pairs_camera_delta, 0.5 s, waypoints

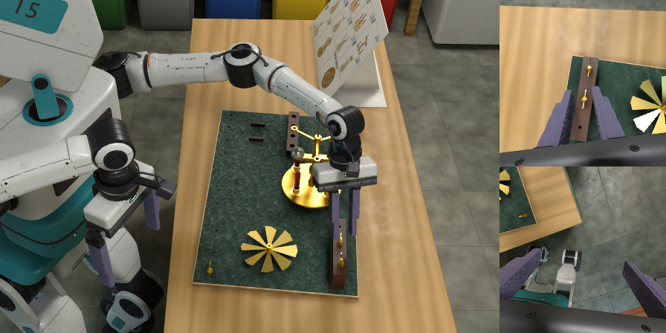R -208 146 1156, -2 69 72, -47 63 -62, 128. L 208 142 1461, 5 89 45, -98 14 -16, 29. Base. Camera 2137, 2 -69 -72

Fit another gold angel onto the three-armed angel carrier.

L: position x=-1 y=+27 z=+30 rotation rx=+0.0 ry=-0.1 rz=-0.2 | base forward=+0 left=+0 turn_left=+0.0
